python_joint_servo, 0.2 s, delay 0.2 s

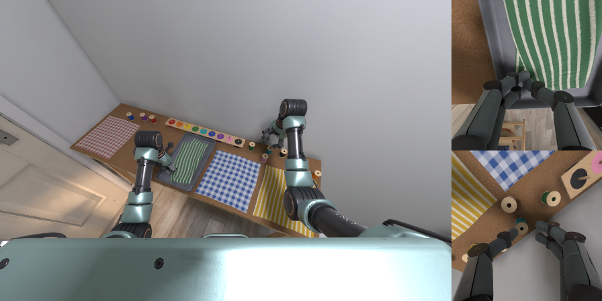R joints 27 0 89 5 -109 -33, 569 -218 102, 12 8 -99, 81 56 14, 28, tips 0 -23 146, 12 22 147, -12 22 147. L joints 9 7 103 8 -111 65, 455 272 34, 0 0 -100, -45 -90 0, 0, tips 0 2 141, 12 -3 146, -12 2 143. Torso joints 725. Base. Head 0 56. Camera 125 0 694, 56 0 -83, 0 -100 0
right.servo_j([0.473, -0.001, 1.556, 0.085, -1.909, -0.572])
right.gripper.move(0.028)
right.move_thumb(0.000, -0.023, 0.146)
right.move_index(0.012, 0.022, 0.147)
right.move_middle(-0.012, 0.022, 0.147)
left.servo_j([0.149, 0.125, 1.790, 0.135, -1.935, 1.138])
left.gripper.move(0.000)
left.move_thumb(0.000, 0.002, 0.141)
left.move_index(0.012, -0.003, 0.146)
left.move_middle(-0.012, 0.002, 0.143)
torso.move(0.725)
base.move(0.000, 0.000, 0.000)
head.move(-0.001, 0.979)

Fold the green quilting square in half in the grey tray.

left.servo_j([0.170, 0.103, 1.785, 0.113, -1.953, 1.044])
left.gripper.move(0.114)
left.move_thumb(0.000, 0.068, 0.145)
left.move_index(0.012, -0.065, 0.148)
left.move_middle(-0.012, -0.062, 0.149)
